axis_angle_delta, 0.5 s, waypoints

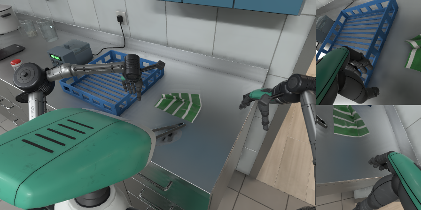R 633 -228 124, 0 0 -100, 57 82 0, 96, tips 15 -12 123, 21 106 124, 4 106 126, -13 107 122, -28 104 102. L 544 222 115, -1 1 -100, -65 -76 0, 39, tips 15 -19 125, 22 -72 127, 4 -74 126, -13 -73 123, -29 -76 111. Camera 34 -266 652, 60 45 -66, 55 -83 -7

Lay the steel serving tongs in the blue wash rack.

right position: 0.0 0.0 0.0; thumb: 0.0 0.0 0.0; index: 0.0 0.0 0.0; middle: 0.0 0.0 0.0; ring: 0.0 0.0 0.0
left position: -4.3 -13.8 -4.6; rotation: -0.06 -0.06 1.00 3.9; gripper: 5.8; thumb: 0.0 0.8 -0.1; index: -0.1 -1.1 -0.1; middle: 0.0 -1.0 -0.1; ring: 0.0 -1.1 -0.1; little: 0.2 -1.0 -0.2
